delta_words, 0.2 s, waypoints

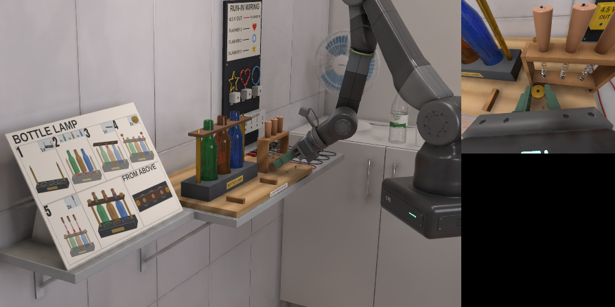R 151 534 1918, -77 59 24, 30 0 95, 27. Camera 586, 0 26 97, 100 -2 0

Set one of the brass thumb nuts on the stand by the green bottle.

R left 11 up 26 near 24 tipnear 1 ccw 4 tipleft 1 close 26
